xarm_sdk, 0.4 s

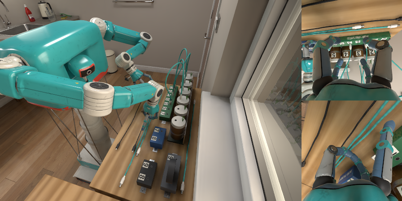R 435 4 39, -15 1 -99, 98 -12 -15, 0, tips 0 -7 111, 86 0 116, 0 3 112, -89 0 114. L 368 171 125, 62 -2 -78, -47 79 -40, 72, tips 0 42 123, 42 0 123, 0 -43 123, -43 0 123. Base. Camera 628 -539 672, -24 72 -66, 96 29 -4
right.set_servo_cartesian([435.2, 4.0, 38.7, -171.5, 0.3, 83.1])
right.set_gripper_position(0)
right.move_thumb(0.0, -6.8, 110.9)
right.move_index(86.4, 0.0, 116.5)
right.move_middle(0.0, 3.1, 111.5)
right.move_ring(-89.1, 0.0, 114.2)
left.set_servo_cartesian([368.0, 171.5, 125.0, -153.0, 28.9, -135.2])
left.set_gripper_position(484)
left.move_thumb(0.0, 42.4, 123.4)
left.move_index(42.4, 0.0, 123.3)
left.move_middle(0.0, -42.8, 123.5)
left.move_ring(-42.8, 0.0, 123.2)
base.move(0.0, 0.0, 0.0)

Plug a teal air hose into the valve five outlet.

right.set_servo_cartesian([435.4, 4.5, 26.7, -171.5, 0.3, 83.1])
right.move_thumb(0.0, -5.8, 109.9)
right.move_index(90.6, 0.0, 113.3)
right.move_middle(0.0, 0.0, 108.5)
right.move_ring(-86.1, 0.0, 116.3)
left.set_servo_cartesian([367.9, 171.4, 125.0, -153.0, 28.9, -135.2])
left.move_thumb(0.0, 42.6, 123.4)
left.move_index(42.7, 0.0, 123.3)
left.move_middle(0.0, -43.1, 123.5)
left.move_ring(-43.1, 0.0, 123.2)
base.move(0.1, 0.0, 0.0)
